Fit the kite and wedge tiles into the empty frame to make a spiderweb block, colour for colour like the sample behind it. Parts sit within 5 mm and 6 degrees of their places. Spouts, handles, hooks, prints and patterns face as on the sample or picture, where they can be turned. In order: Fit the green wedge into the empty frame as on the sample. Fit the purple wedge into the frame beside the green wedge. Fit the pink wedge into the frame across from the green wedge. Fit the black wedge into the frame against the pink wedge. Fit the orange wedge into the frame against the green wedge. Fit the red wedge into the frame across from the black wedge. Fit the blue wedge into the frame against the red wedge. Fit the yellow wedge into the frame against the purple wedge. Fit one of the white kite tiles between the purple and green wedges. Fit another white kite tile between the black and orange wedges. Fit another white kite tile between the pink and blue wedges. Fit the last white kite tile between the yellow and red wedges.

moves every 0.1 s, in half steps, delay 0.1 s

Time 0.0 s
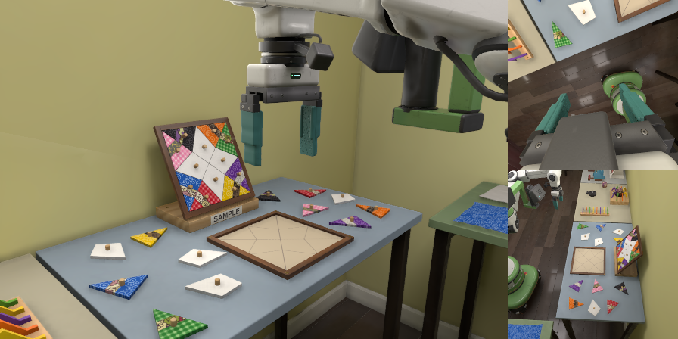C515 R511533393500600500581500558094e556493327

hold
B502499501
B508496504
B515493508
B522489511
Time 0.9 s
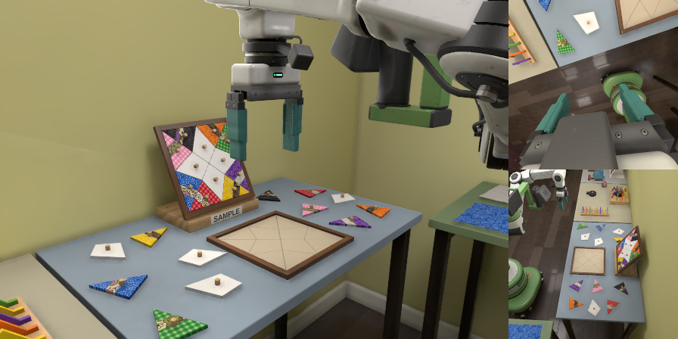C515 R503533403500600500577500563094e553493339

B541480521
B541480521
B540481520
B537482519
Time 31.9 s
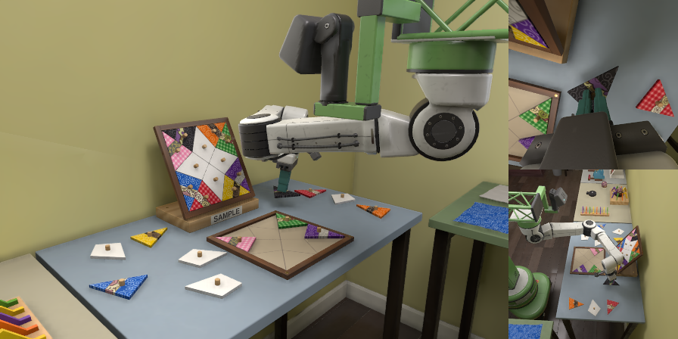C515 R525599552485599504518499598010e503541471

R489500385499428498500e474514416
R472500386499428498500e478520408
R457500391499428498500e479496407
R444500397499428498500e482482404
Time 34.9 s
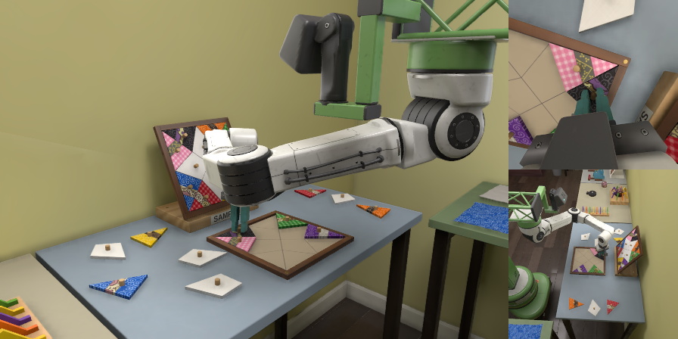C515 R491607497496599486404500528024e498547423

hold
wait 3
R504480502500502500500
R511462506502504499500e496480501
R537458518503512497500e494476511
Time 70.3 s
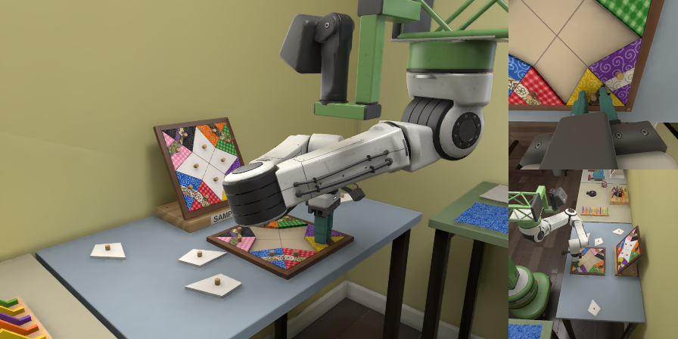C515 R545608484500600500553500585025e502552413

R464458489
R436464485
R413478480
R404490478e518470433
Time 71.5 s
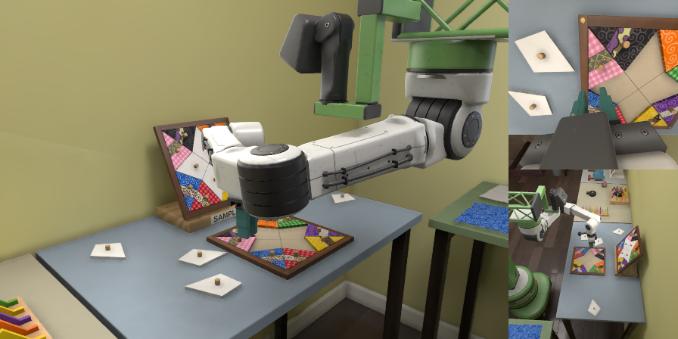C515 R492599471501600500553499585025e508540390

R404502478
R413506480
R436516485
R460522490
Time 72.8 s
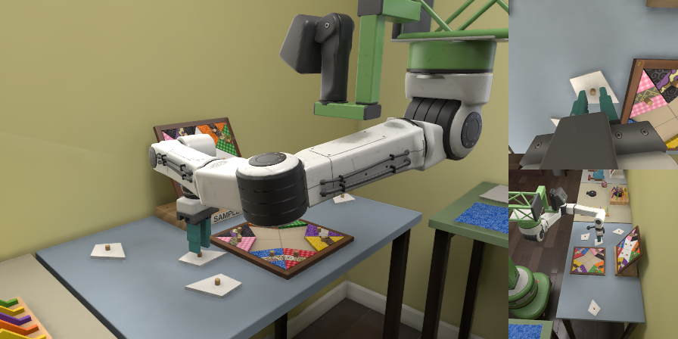C515 R469607466500600500553500585025e508545393

R502516499
R500506500
hold
R500500500500500500475
R500498500
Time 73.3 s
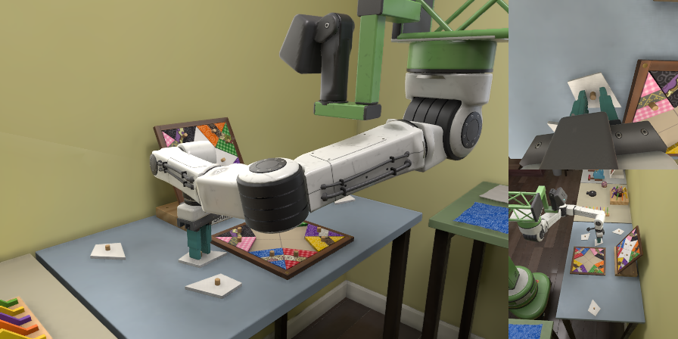C515 R469609466500600500553500585025e508546393

hold
hold
hold
hold
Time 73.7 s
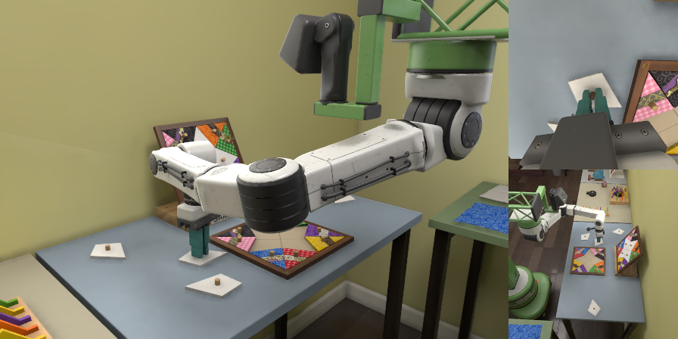C515 R469609466500600500553500585010e508546393

hold
hold
R503480500e496482501
R510460505500498500500
R531452518500492500500
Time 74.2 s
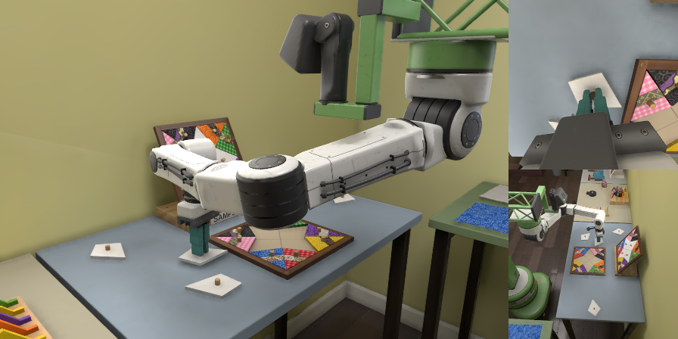C515 R470605466500600500553500585009e508543393

R556458533500486500500
R576472545500482500500e492492512
R587488551499480498500e489500521
R593498554500480497500e487508530
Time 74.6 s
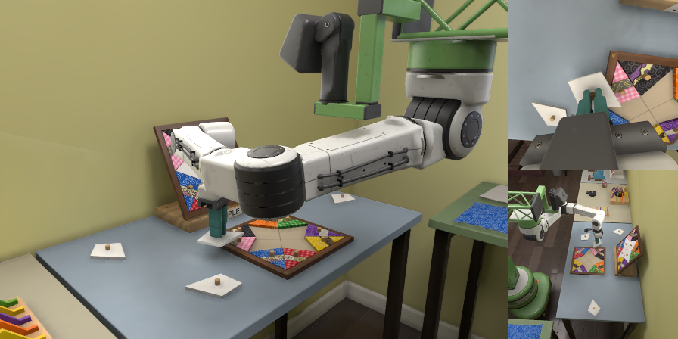C515 R484599475499600500542501591009e506542395

R593500554502478499500
R594500553500478500500
R594500553500478500500
R594500556502478499500e482514558
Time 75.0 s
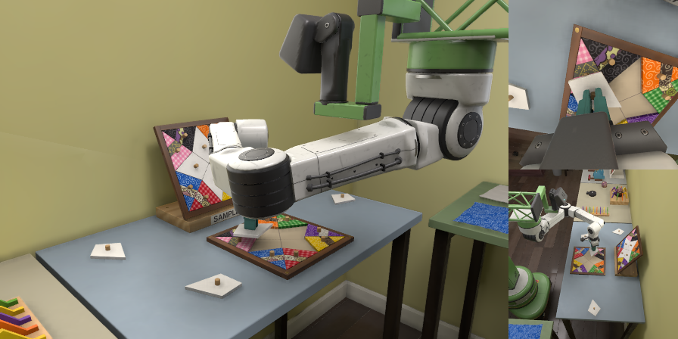C515 R504599486499600500527500596009e503545404

R593500554502478499500
R587504551499480498500
R578510546499482498500
R556520533500486500500
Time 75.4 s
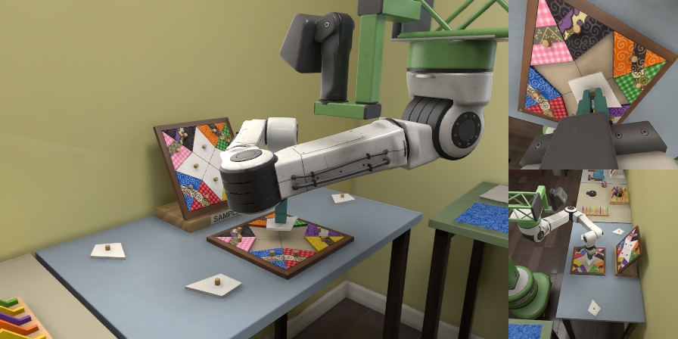C515 R523600497500600500513500599009e500549418

R534526518500490500500
R515520508
hold
hold
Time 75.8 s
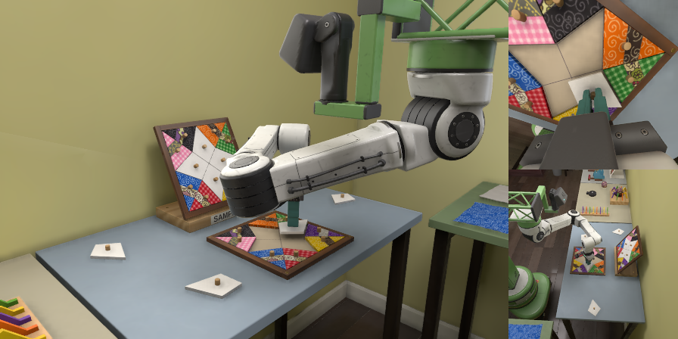C515 R527604499500600500508500600009e500552422

hold
hold
R499510498e499498496
R500518500
R501518502
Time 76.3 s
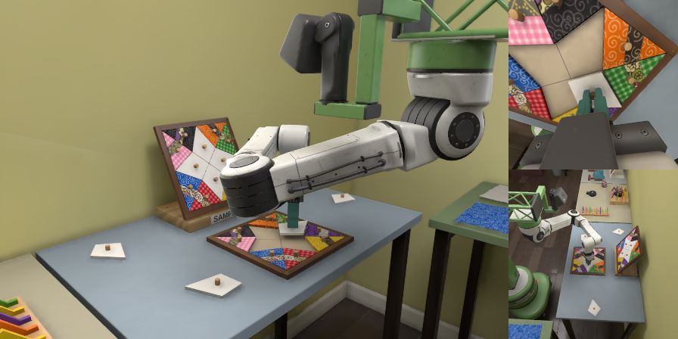C515 R527606499500600500508500600009e500552422

R504510505
R503504503
R503502500
hold
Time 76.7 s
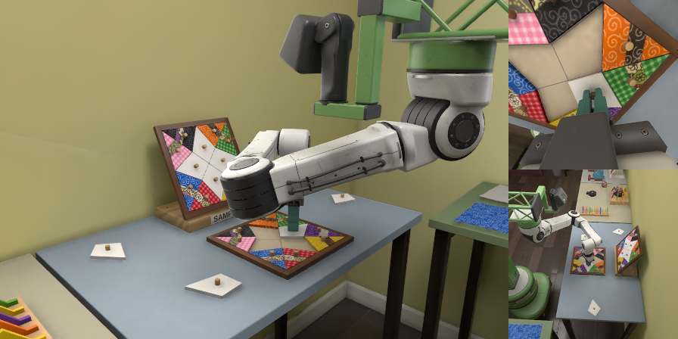C515 R527607500500600500508500600009e500553422

hold
R500500500
R500500500500500500515
hold
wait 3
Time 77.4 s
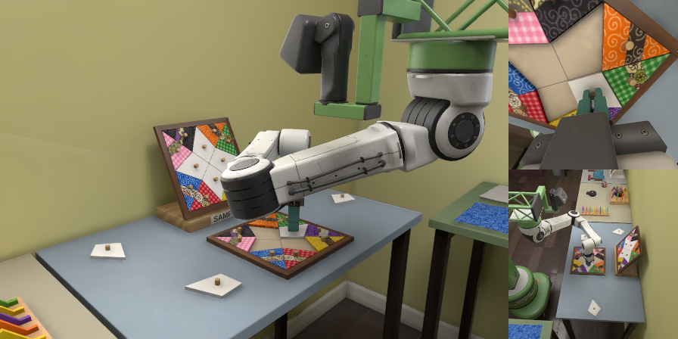C515 R527608500500600500508500600016e500554422

hold
hold
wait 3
R499480498
R494462490
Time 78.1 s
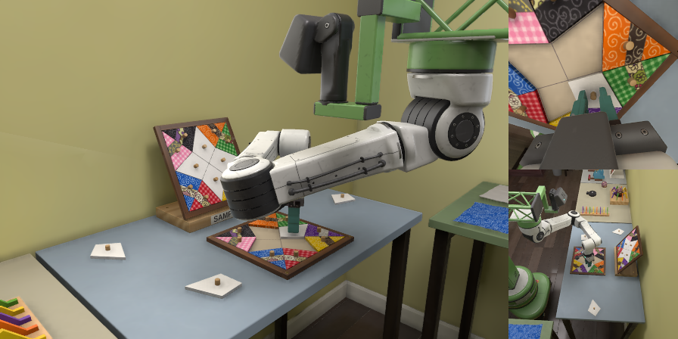C515 R527607500500600500508500600024e500553422

R478458469
R461466444
R450478424e519476403
R442492415e529480397
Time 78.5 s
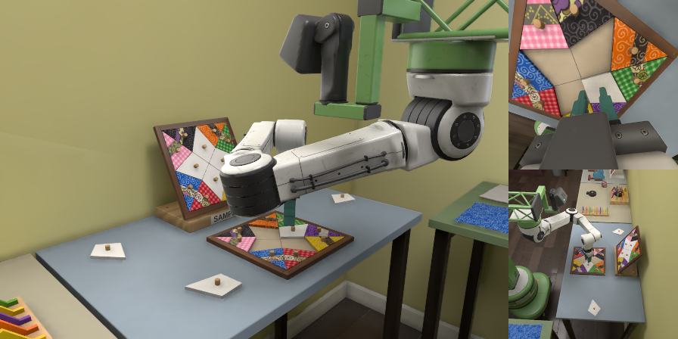C515 R522599491500600500508500600024e502548409

R439498412e538488398
R439500412e543490404
R439500412500500500500e547488411
R439500412e549490417
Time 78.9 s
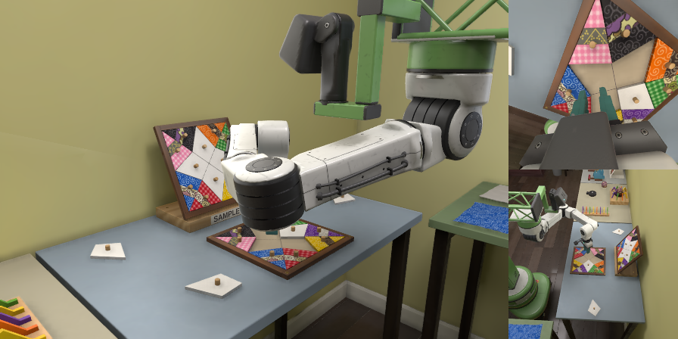C515 R509599473500600500508500600024e511546388

R440500414e549488425
R440498414e548490434
R440498414e545488445
R440500414e544488448
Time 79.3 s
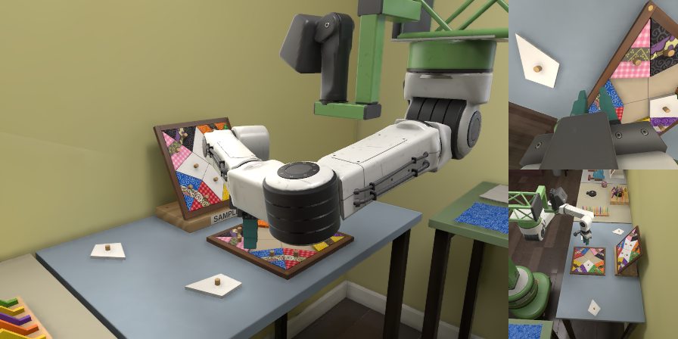C515 R496599455500600500508500600024e521544374

R443504417e540490457
R448506426e530494471
R461514446
R475522466
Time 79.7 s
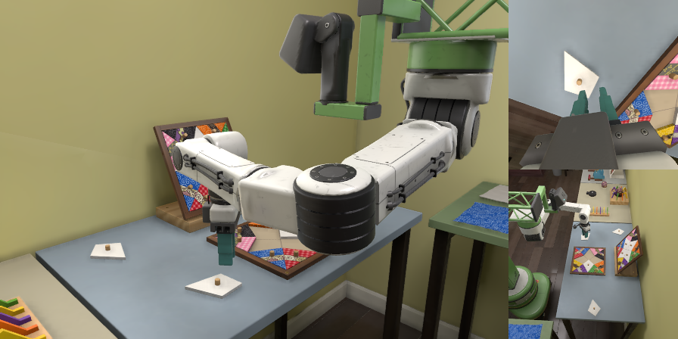C515 R484600438500600500508500600024e528542367

R488518484
hold
hold
hold
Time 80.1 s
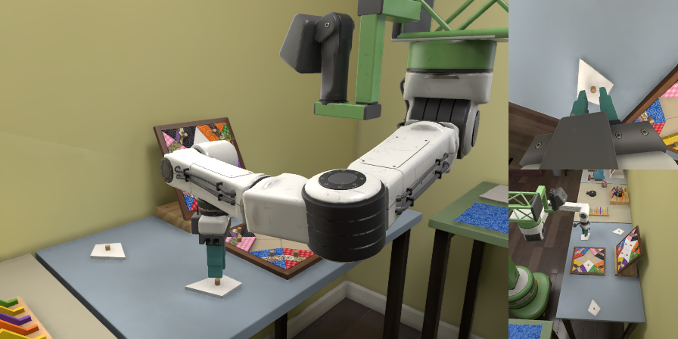C515 R482603435500600500508500600024e529544367

R503510500
R503522500
R500528500
R500526500
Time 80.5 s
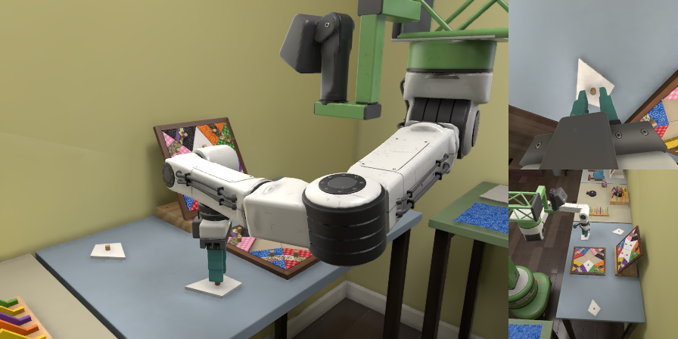C515 R482607435500600500508500600024e529546367

R500516500
R500506500
hold
R500500500500500500476
hold
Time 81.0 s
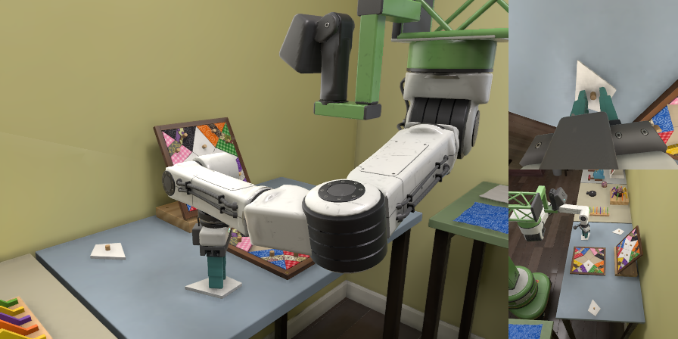C515 R482609435500600500508500600024e529547367

hold
hold
hold
hold
hold
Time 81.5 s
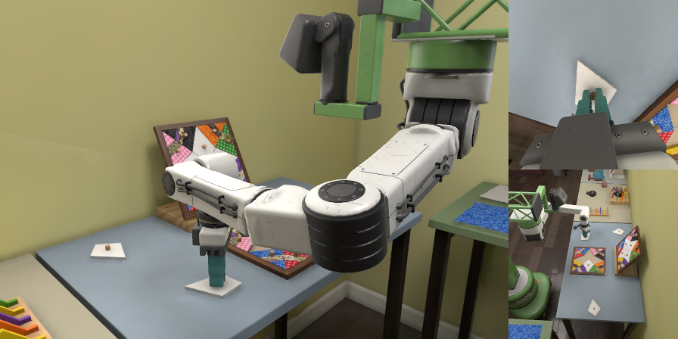C515 R482609435500600500508500600010e529547367

hold
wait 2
R503476503500502500500
R505456512500504500500
R516450539500516500500e475468514
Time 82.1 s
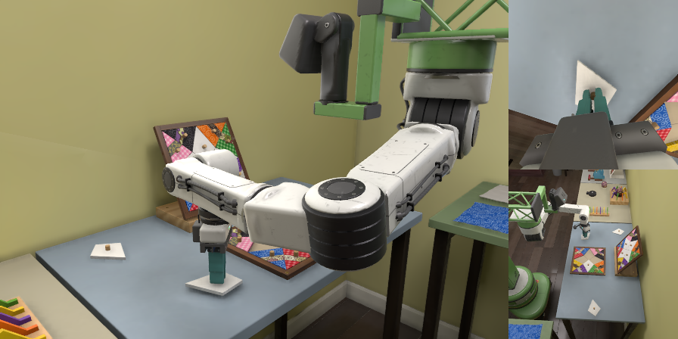C515 R483604436500600500510500600010e528545367

R528460568500526500500e461472529
R537476587500534500500e452488545
R539490596500538500500e448498553
R542498602500540500500e443498566
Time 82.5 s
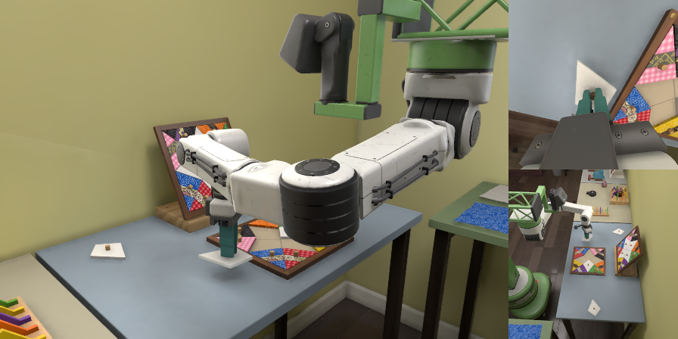C515 R490599453500600500532500595010e519542376

R542500602500540500500
R543500601502540499500
R542498599502540499500
R540498600500540500500
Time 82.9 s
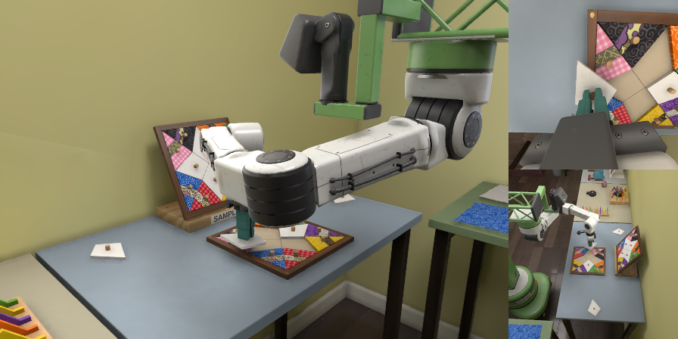C515 R498599474500600500559500581010e508542392

R540500600500540500500e456498595
R539504596500538500500e463498594
R537510587501534502500e472502586
R527522564503526500500e485510564
